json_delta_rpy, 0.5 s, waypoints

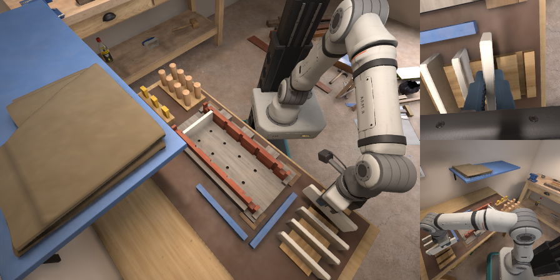R 553 -54 109, 1 0 -100, -60 80 -1, 11. Base. Camera 671 -381 683, -49 0 -87, 2 100 -1

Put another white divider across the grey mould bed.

{"arm": {"position": {"x": -107.9, "y": -124.1, "z": 74.7}, "rotation": {"roll": 0.2, "pitch": -0.1, "yaw": -34.8}, "grip": 0.00}, "base": {"forward": -0.2, "left": 0.0, "turn_left": 0.0}}
